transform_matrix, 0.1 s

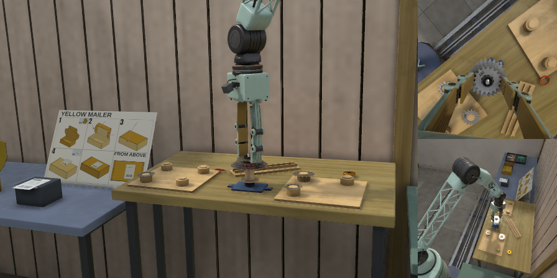R 651 -434 116, 0 0 -100, 71 -70 0, 71. Base. Camera 228 912 463, 37 -90 -21, -93 -37 -4
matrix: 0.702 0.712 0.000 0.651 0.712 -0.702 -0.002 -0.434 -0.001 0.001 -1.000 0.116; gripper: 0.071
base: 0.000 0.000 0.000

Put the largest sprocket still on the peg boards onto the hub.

matrix: 0.702 0.712 0.000 0.651 0.712 -0.702 -0.002 -0.434 -0.001 0.002 -1.000 0.110; gripper: 0.063
